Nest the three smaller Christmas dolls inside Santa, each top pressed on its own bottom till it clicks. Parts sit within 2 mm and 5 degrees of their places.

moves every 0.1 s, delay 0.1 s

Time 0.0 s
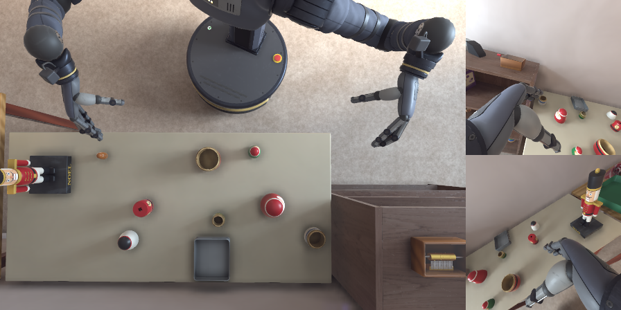C589 R420702276572563470440535428096t515488623i521606624m504606625r487607622l472604602e372716364 L582689274430561463461511591096t515512623i521394624m504394625r487393622l472396602e618736347

hold
B501500504
B503500513
B505500527
L501500500 B507500541
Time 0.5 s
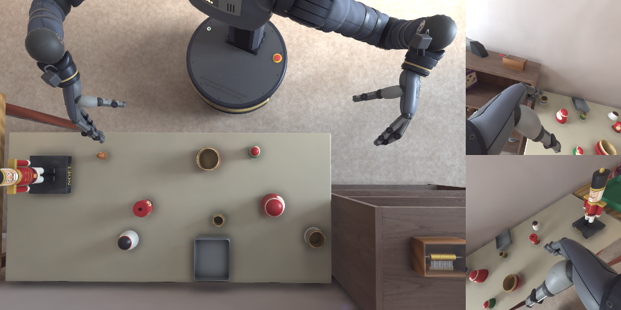C589 R422702273573563472441535427096t515488623i521606624m504606625r487607622l472604602e373716361 L584689276431561461459511590096t515512623i521394624m504394625r487393622l472396602e618736348

R502500499 B510500553
R502500499 B512501562
L501501500 B513501569
B514501573
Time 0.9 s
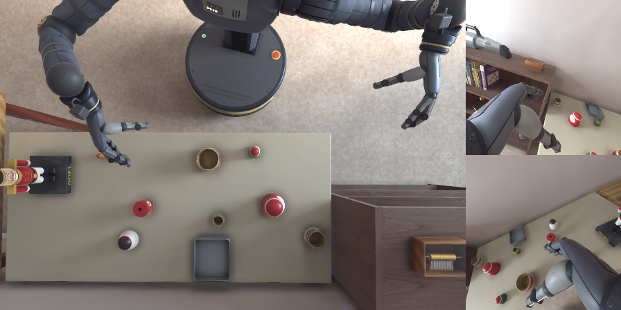C589 R441702257576563484454535418096t515488623i521606624m504606625r487607622l472604602e377716339 L600689286438561450444511582096t515512623i521394624m504394625r487393622l472396602e621736361

B514501576
R501500500 B514501577
B514501574
B514501569
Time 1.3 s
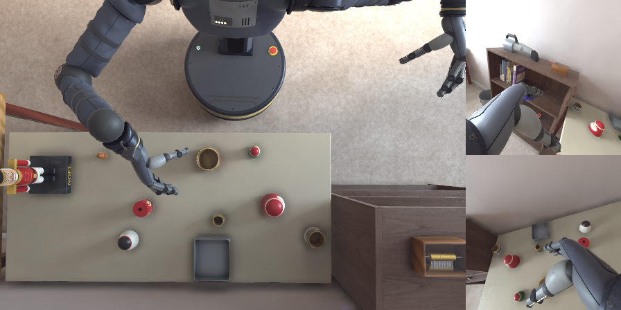C589 R470703240578563501473535410096t515488623i521606624m504606625r487607622l472604602e389716306 L618689305451561438427511568096t515512623i521394624m504394625r487393622l472396602e622736383

B512501562
B510501553
R499499501 B508501541
R498499501 L499499500 B505500529
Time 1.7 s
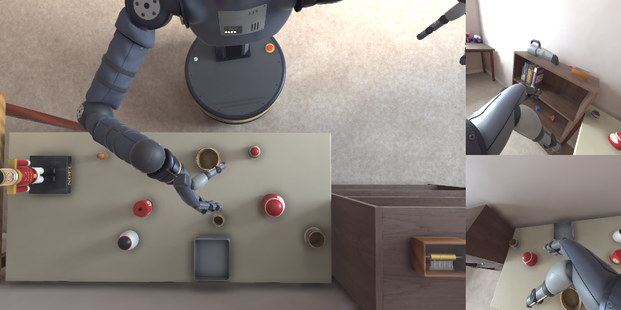C589 R495703232576563515490535407096t515488623i521606624m504606625r487607622l472604602e405716280 L630689322463561430417511554096t515512623i521394624m504394625r487393622l472396602e619736400

B503500515
R497500501 L499499499
hold
hold
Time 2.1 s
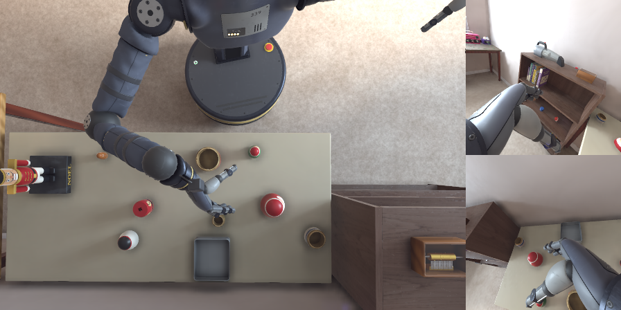C589 R500703231576563518493535407096t515488623i521606624m504606625r487607622l472604602e410716274 L632689325465561428414511551096t515512623i521394624m504394625r487393622l472396602e618736405

L500500500
hold
hold
hold
Rm500499500
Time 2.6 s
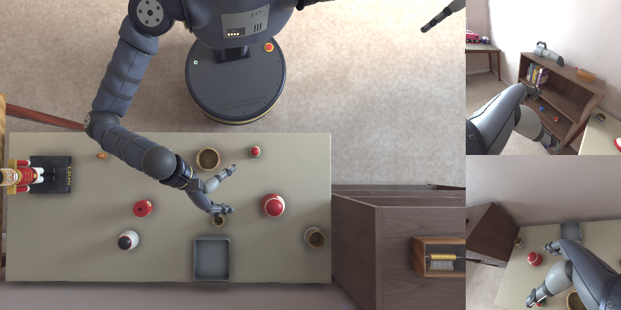C589 R500703231576563518493535407096t515488623i521606624m504606625r487607622l472604602e410716274 L632689325465561428415511551096t515512623i521394624m504394625r487393622l472396602e618736405

Ri498500500m500485500r500492501l500499501
Ri496500500m500453485r500462496l502480507
Ri495500500m501444465r502437471l505448498
Rm502457453r502445450l507437471
Ri498500500m502481463r502472451l505457452
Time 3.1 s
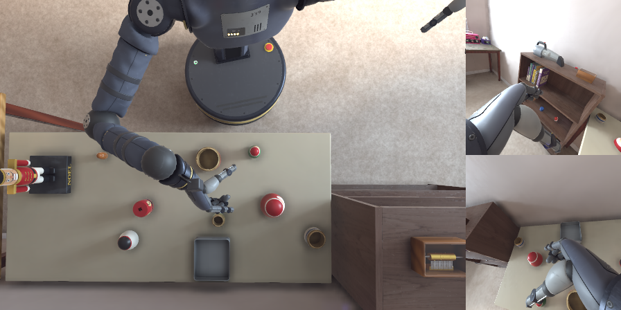C589 R500703231576563518493535407081t515488623i518606624m504562612r487568617l474582609e410716274 L632689325465561428415511551096t515512623i521394624m504394625r487393622l472396602e618736405

Rr501495472
Rl500500481
Rr500501497
R497501501500501500500t500508501i499492501r500500498
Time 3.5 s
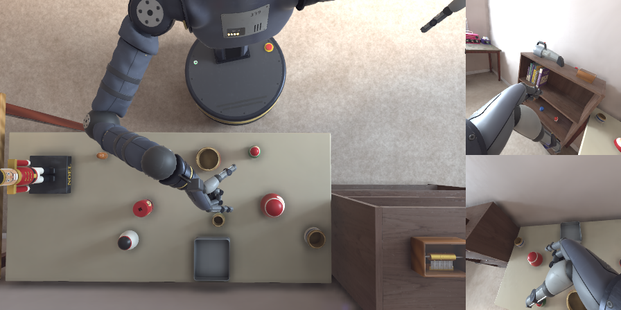C589 R500703231576563518493535407072t515488623i516605624m506543575r490540568l478539562e410716274 L632689325465561428415511551096t515512623i521394624m504394625r487393622l472396602e618736405

R492503502499502500500t500512501i499489501
R483507503498504501500t500513501i500488501
R473512505498506502500t500511498i500487492
R464516508497508502500t500511492i500487487
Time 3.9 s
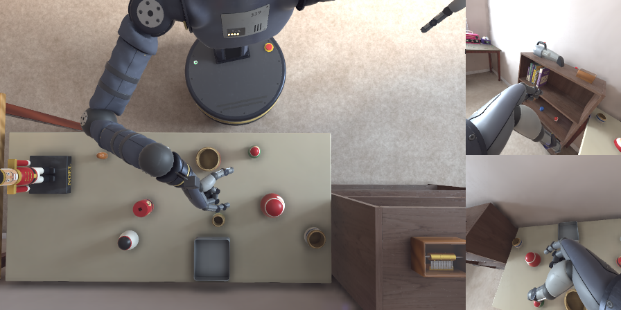C589 R496704232576563515490534406055t515499624i515594625m506543575r490540566l478538560e406717277 L632689325465561428415511551096t515512623i521394624m504394625r487393622l472396602e618736405

R457519509497510502500t501514483i501487483
R453520509497511502500i501490489
R453521509497511503500t501510489i501497495
R453521510497511503500t499503496i500497499
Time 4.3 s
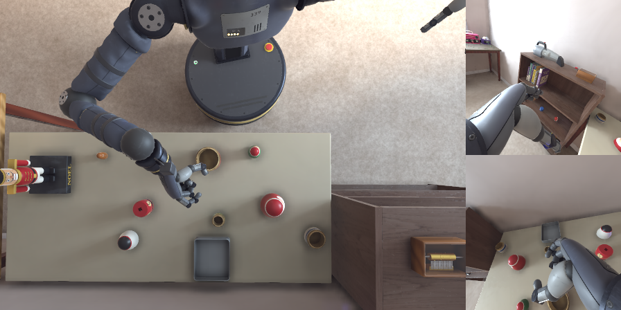C589 R479712234575566501476529407030t517515610i516577609m506543575r490540566l478538560e390717292 L632689325465561428415511551096t515512623i521394624m504394625r487393622l472396602e618736405

R453521510497512503500t500503499i501497500
R457519509497511503500t500502499i501497499m500500499l501501499
R466516508498509503500t500509498i501491497m500500497r500500497l501501498
R472514507499507503500t500502499i500497499m500500499r500500499l500500499e493419534
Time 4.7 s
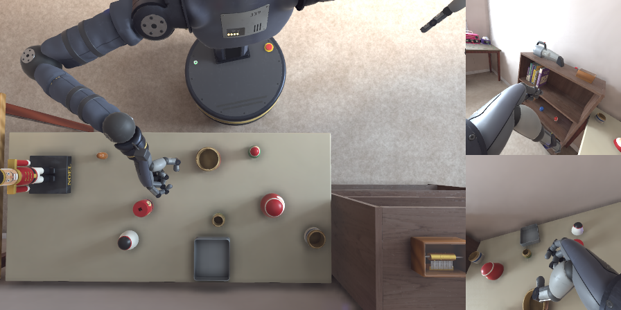C589 R459721238571569485459523412024t516519606i517573608m506543575r490540566l478539560e372700316 L631689325465561428415511551096t515512623i521394624m504394625r487393622l472396602e618736405

R470514506499508503500t500499501i500501501m500500501e501435529
R461517507499510503500t500497501i499504502r500500501l500500501e504449530
R454520510499511503500r500500501e505463530
R453521511499512503500e504477527
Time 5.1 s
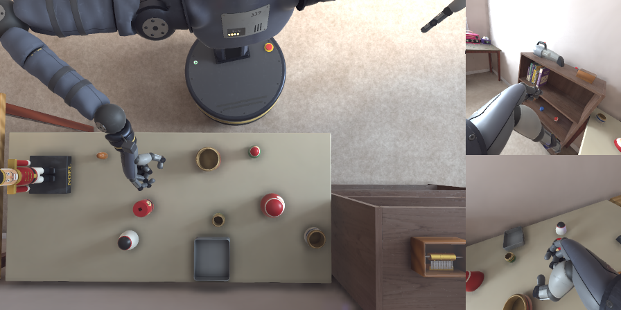C589 R445728240566571476448520417021t516521606i517572607m506543574r490540565l478539559e372671329 L632689325465561428414511551096t515512623i521394624m504394625r487393622l472396602e618736405

R454521510498512503500
R455522510499512504500
R455522512499513504500
R455522514499514505500
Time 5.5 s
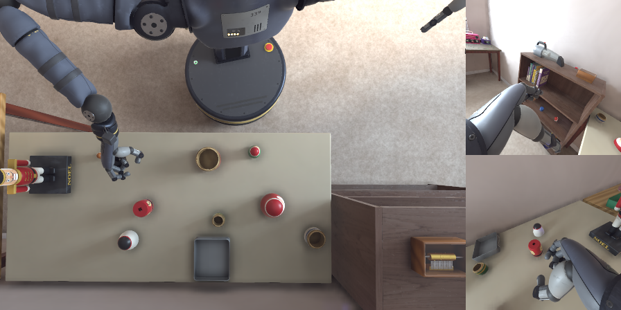C589 R425737244557573463434516427022t516521606i517572608m506543574r490540566l478539560e373664340 L632689325465561428415511551096t515512623i521394624m504394625r487393622l472396602e618736405

R455520516499514505500
R456519518499515505500
R459517520499516505500e499508519
R465514520499515505500e497516522
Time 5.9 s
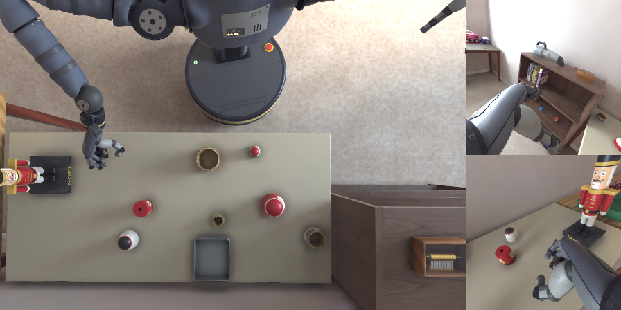C589 R405745250544576451419510442022t516521606i517572608m506543574r490540566l478539560e373665348 L632689325465561428415511551096t515512623i521394624m504394625r487393622l472396602e618736405

R469512520500514505500e496528530
R475511518500513505500e497539530
R480511515500511504500e499545530
R485511511500509503500e501547527
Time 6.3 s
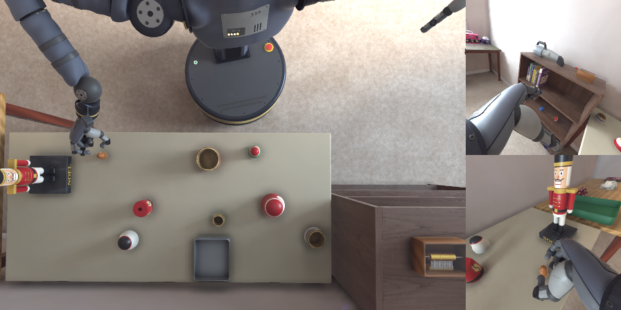C589 R391751258527577443408503461022t516521606i517572608m506543574r490540566l478539560e371676360 L631689325465561429415511551096t515512623i521394624m504394625r487393622l472396602e618736405

R491511504501507502500e503548518 Le499500500
R497510499e503540508
R500506497e502524503
Re501509501
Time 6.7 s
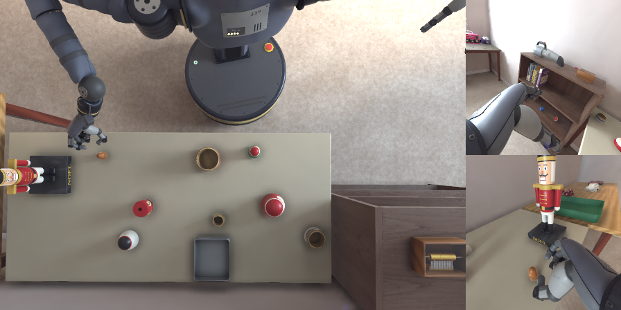C589 R386756261519578441405500470022t516521606i517572608m506543574r490540566l478539560e372695368 L631689325465561428415511551096t515512623i521394624m504394625r487393622l472396602e618736405

R501500499
hold
hold
R501504496e503520500
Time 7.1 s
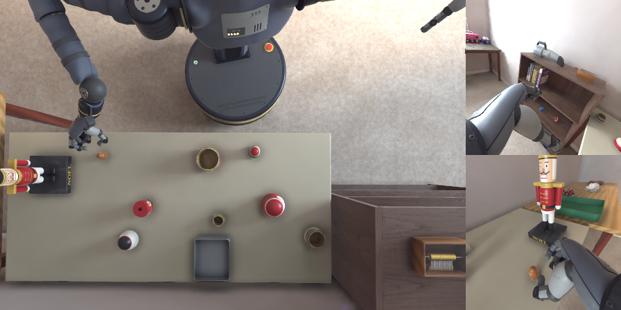C589 R386756260519579441405500470022t516521606i517572608m506543574r490540566l478539560e372697368 L632689325465561428415511551096t515512623i521394624m504394625r487393622l472396602e618736405

R502508492499501500500e507542502
R501509492e511549503
R502509493500500500500e514548503
R499506495500501501500e524560506
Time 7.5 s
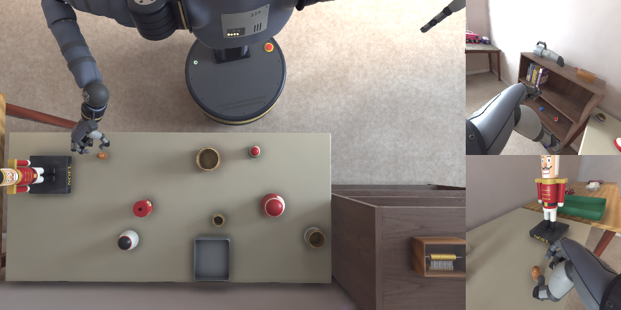C589 R387759257518578440404500471022t516521606i517572608m506543574r490540566l478539560e375711369 L631689325465561428415511551096t515512623i521394624m504394625r487393622l472396602e618736405

R499505495500501501500e542580504
R505508492500499499500e550582495
R507508490500498498500e539557489
R503506493e522529490
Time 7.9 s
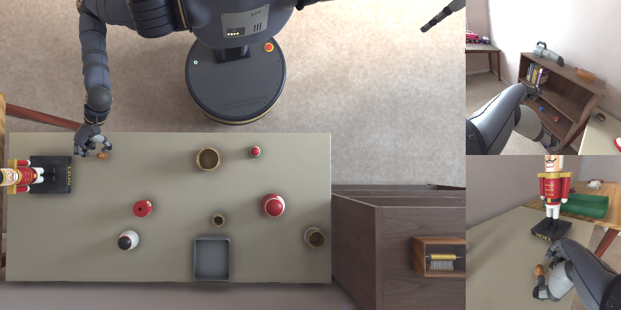C589 R388763254519578440404500470022t516521606i517572608m506543574r490540566l478539560e390741370 L631689325465561428415511551096t515512623i521394624m504394625r487393622l472396602e618736405

R500503497e509511495
R500500500500500500500e503503498
R500499500
hold
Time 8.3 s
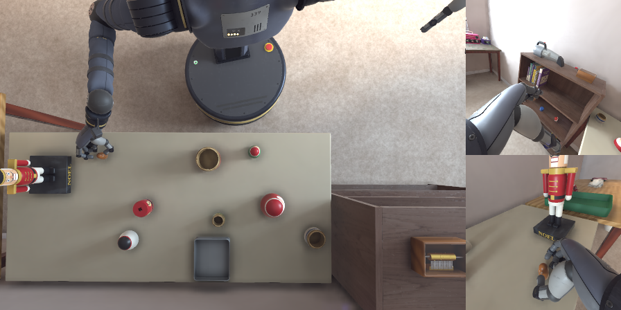C589 R388764253519578441405501470022t516521606i517572608m506543574r490540566l478539560e396749367 L632689325465561428415511551096t515512623i521394624m504394625r487393622l472396602e618736405

Rt501505500i501495500
R501501500500499500500
Ri501495500
R501501500i500495500
Rt500501500i500495500
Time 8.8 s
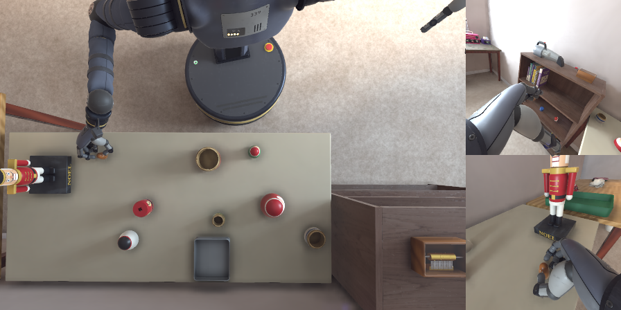C589 R389764253520578441405501469015t517526606i517568608m506543574r490540566l478539560e396748367 L632689325465561428415511551096t515512623i521394624m504394625r487393622l472396602e618736405

Rt500502500i500495500
Rt500503500i501495500
Rt500504500i500495500
Rt500504500i500495500
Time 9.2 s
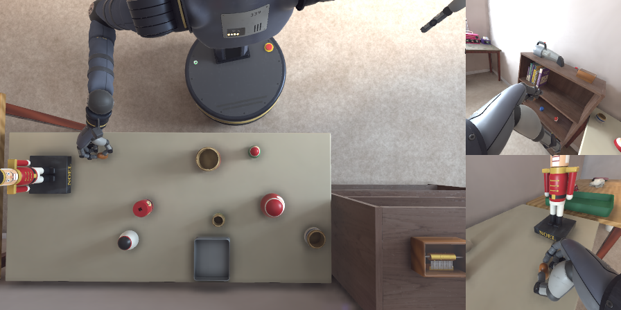C589 R389764253520578441405501469010t517528606i518562608m506543574r490540566l478539560e396748367 L632689325465561428415511551096t515512623i521394624m504394625r487393622l472396602e618736405

Rt500501500i500499499
Rt501501499i501497498m500500498r500500499l500500499
Rm500500497r500500497l501500497
Rt500503499i501496499m500500497
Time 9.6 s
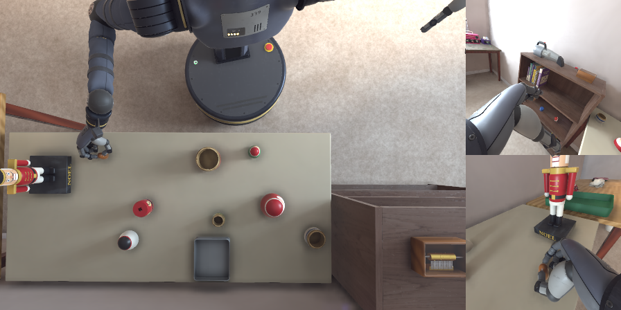C589 R389764253520578441405501469008t517529607i518561608m506543574r490540566l478539559e396748367 L632689325465561428415511551096t515512623i521394624m504394625r487393622l472396602e618736405

Rm500500497r500500497
Rm500500497r500501498l500501498
hold
hold
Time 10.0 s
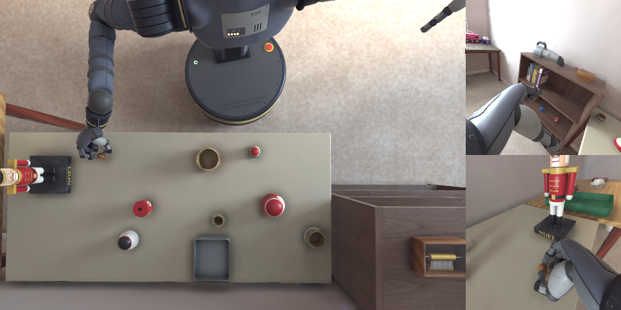C589 R389764253520578441405501469008t518530607i518561609m506543570r490540562l479540556e396748367 L632689325465561428415511551096t515512623i521394624m504394625r487393622l472396602e618736405

hold
R500495500
R502489499500500501500e489490497
R509482494e478480492
R517479490500498501500e470472484
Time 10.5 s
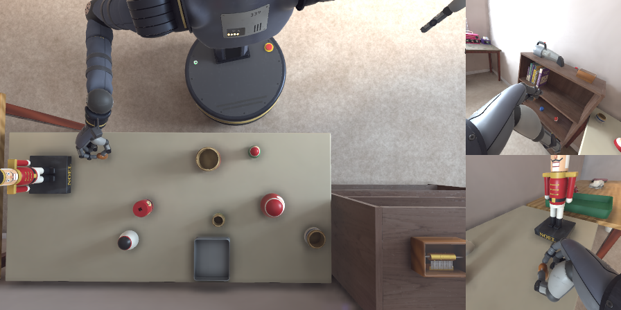C589 R389761253519578441405500469007t518530607i518561609m506543569r490541562l479540555e394747367 L632689325465561428415511551096t515512623i521394624m504394625r487393622l472396602e618736405

R528483484500496500500e467468475
R535489480500496500500e463458464
R533493480500496500500e457434456
R529497483500496500500e463427453
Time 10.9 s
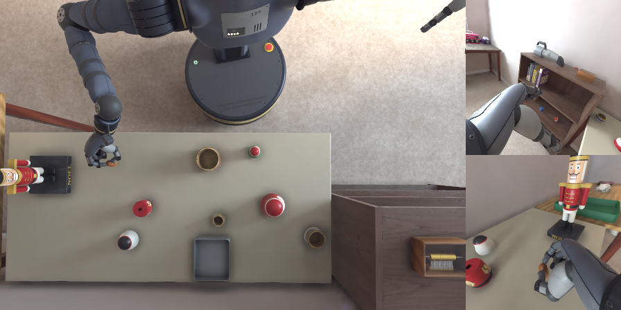C589 R402754246521578442406499465007t518530607i518561609m506543569r490541562l479540555e380733356 L632689325465561428415511551096t515512623i521394624m504394625r487393622l472396602e618736405

R528499485500497499500e477438452
R528498485500497499500e489448450
R533497481500496500500e498447439
R541497476500495500500e509448428
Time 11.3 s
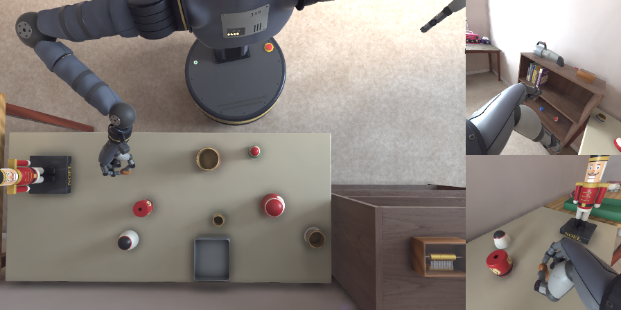C589 R414754239525578443408500460007t518530607i518561609m506543569r490541562l479540555e369705335 L631689325465561428415511551096t515512623i521394624m504394625r487393622l472396602e618736405

R547497473501494500500e518458427
R548496472501494500500e523475437
R548495474500494500500e525490447
R547494474500495499500e527497453
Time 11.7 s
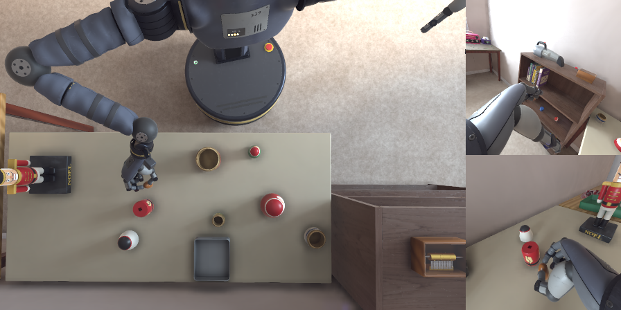C589 R434752228529579445412500453007t518530607i518561609m506543569r490541562l479540555e376688306 L632689325465561428414511551096t515512623i521394624m504394625r487393622l472396602e618736405

R547494474500494499500e528497458
R547493474500494500500
R546492474500494500500
R546492474500495500500
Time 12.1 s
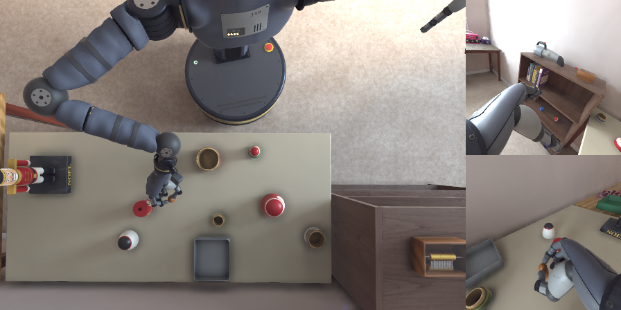C589 R454750217534579448416500446007t518530607i518561609m506543569r490541562l479540555e389686287 L632689325465561428414511551096t515512623i521394624m504394625r487393622l472396602e618736405

R546493474500495500500
R545494474500495500500
R540497477500495500500e535496477
R534500481499496500500e530497482
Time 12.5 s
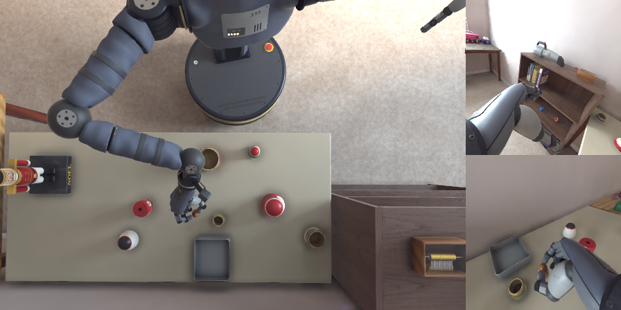C589 R474747206538579451420500440007t518530607i518561609m506543569r490541562l479540555e404684274 L632689325465561428414511551096t515512623i521394624m504394625r487393622l472396602e618736405

R523502488499497500500
R513504493
R505503497
R502502499
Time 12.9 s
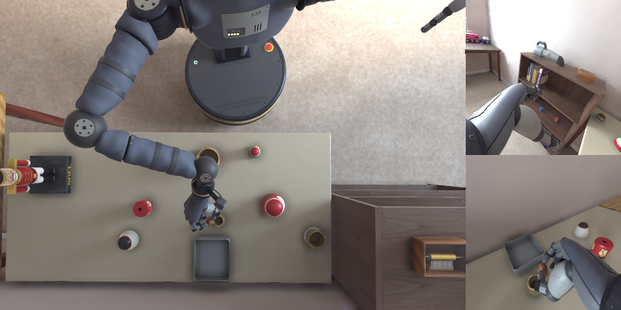C589 R483749201539578452422500437007t518530607i518561609m506543569r490541562l479540555e414684268 L632689325465561428415511551096t515512623i521394624m504394625r487393622l472396602e618736405

hold
R500500500
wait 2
R503500499
R507501497
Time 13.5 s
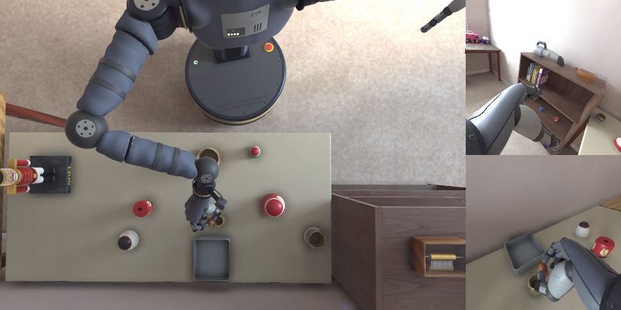C589 R483749201539578452422500437007t518530607i518561609m506543569r490541562l479540555e415684268 L632689325465561428415511551096t515512623i521394624m504394625r487393622l472396602e618736405

R512504496
R513507495
R510512497
R505515498
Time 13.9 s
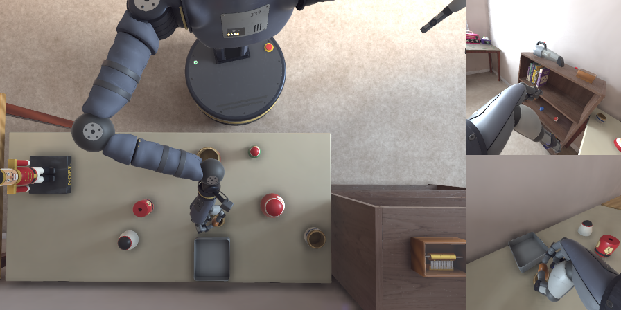C589 R488750200539578452422500437007t518530607i518561609m506543569r490541562l479540555e419685266 L632689325465561428415511551096t515512623i521394624m504394625r487393622l472396602e618736405

R501517499
R500517500
R500516501
R500514501
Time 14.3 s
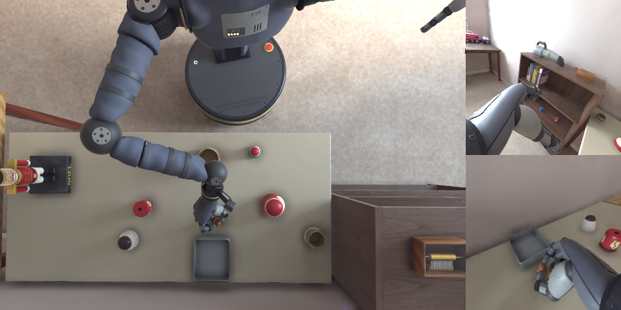C589 R489757199539578452422500437007t518530607i518561609m506543569r490541562l479540555e421689264 L632689325465561428415511551096t515512623i521394624m504394625r487393622l472396602e618736405

R500510500
R500507500
R500504500
R499502500
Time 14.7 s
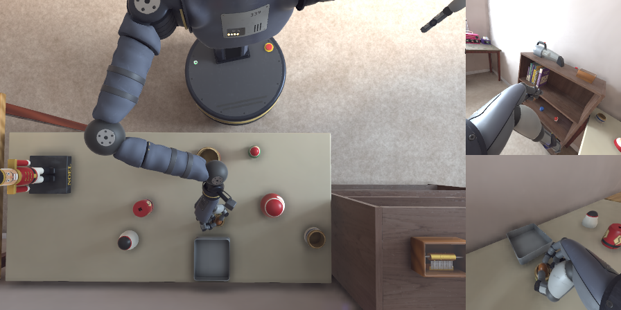C589 R489762199539578452422500437007t518530607i518561609m506543569r490541562l479540555e422692264 L632689325465561428415511551096t515512623i521394624m504394625r487393622l472396602e618736405

hold
hold
R500501500
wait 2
Li499500500m500507500r500502500
Li497500500m500533494r500520501l501508504
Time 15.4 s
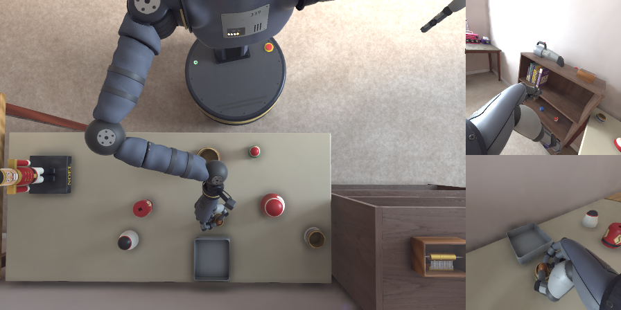C589 R489762199539578452422500437007t518530607i518561609m506543569r490541562l479540555e422692264 L632689325465561428415511551096t515512623i521394624m504394625r487393622l472396602e618736405

Li495500500m501556473r501552487l503537506
Li495500500m502552456r502563458l507561486
Lm502529460r502544447l507555457
Lr502516459l505528452
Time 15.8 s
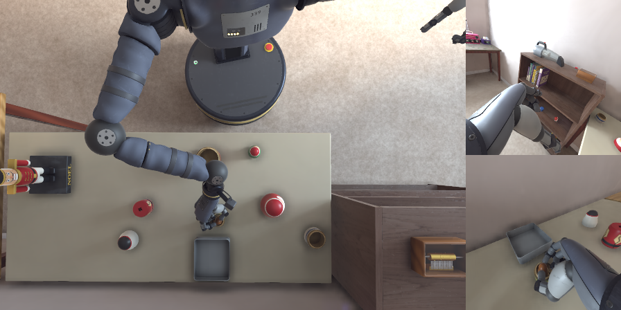C589 R489762199539578452422500437007t518530607i518561609m506543569r490541562l479540555e422692264 L632689325465561428415511551076t515512623i517395624m505448601r488444608l474433608e618736405

Lm501503492r501502485l501504471
Lm500501494l499498492
Lr500500498l500500497
Lr500499497l500500498
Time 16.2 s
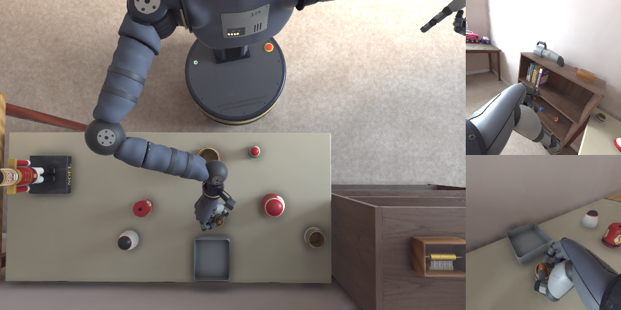C589 R489762199539578452422500437007t518530607i518561609m506543569r490541562l479540555e422692264 L632689325465561428415511551072t515512623i515395624m506457577r490461570l479461561e618736405

Lr500499497
hold
hold
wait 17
Le503505490
